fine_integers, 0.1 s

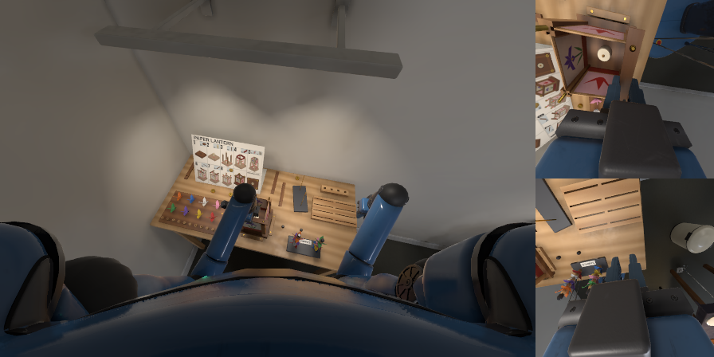R 369 -392 257, 9 -6 -99, -22 -98 3, 18. L 374 79 207, -1 1 -100, -97 23 1, 19. Base. Camera 100 0 965, 54 0 -84, 0 -100 0
36918,-39247,25716,30738,-3350,1523,1756,37376,7879,20732,19477,-24567,-206,1896,0,0,0

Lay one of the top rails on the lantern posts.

36915,-39242,25719,30738,-3351,1525,1756,37387,7875,19706,19480,-24575,-181,0,0,-1,1
